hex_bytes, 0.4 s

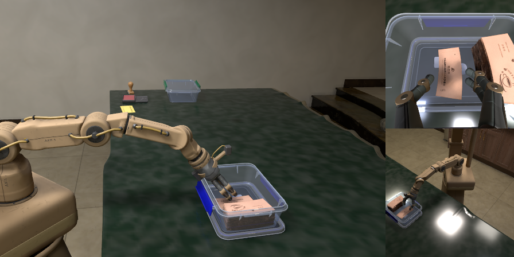R 123 529 873, 63 76 14, 25 -4 -97, 54, tips 0 -35 122, 10 34 123, -10 34 123. Camera 1338, 2 36 93, 100 -4 0

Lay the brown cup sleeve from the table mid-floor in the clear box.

90381B45B7F38B387379E800800800800800800800800800
